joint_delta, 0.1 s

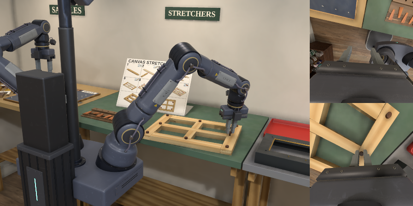R joints 44 20 9 84 -10 62 -75, 428 -498 47, 15 11 -98, 66 -75 1, 13. L joints -27 -31 -24 100 -34 108 2, 201 397 240, 0 0 -100, 12 -99 0, 59. Torso joints 453. Base. Camera -840 -816 560, 83 46 -30, 49 -87 2

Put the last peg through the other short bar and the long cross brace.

R504511497508499482497487 L500501501500500500501500 B500500500
